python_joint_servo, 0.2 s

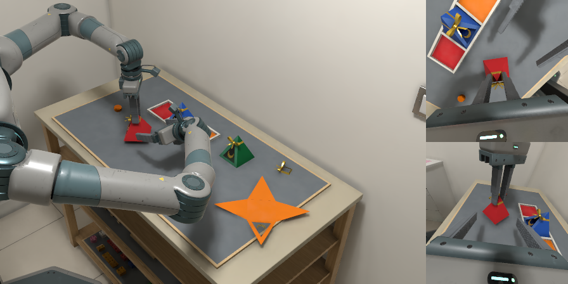R joints 72 21 -89 89 -52 43 -67, 552 153 105, -26 85 -46, 96 29 0, 116. L joints 86 52 -91 120 -95 88 42, 519 254 103, 0 0 -100, -45 -90 0, 31. Torso joints 686. Base. Camera 148 -1164 1115, 34 71 -61, 91 -42 2
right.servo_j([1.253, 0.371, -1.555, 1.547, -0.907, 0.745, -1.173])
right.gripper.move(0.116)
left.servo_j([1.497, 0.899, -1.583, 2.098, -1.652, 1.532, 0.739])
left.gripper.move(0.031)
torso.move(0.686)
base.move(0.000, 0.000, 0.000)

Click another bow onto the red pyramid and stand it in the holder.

right.servo_j([1.252, 0.371, -1.555, 1.545, -0.907, 0.745, -1.174])
left.servo_j([1.528, 0.935, -1.557, 2.085, -1.608, 1.564, 0.872])
left.gripper.move(0.021)
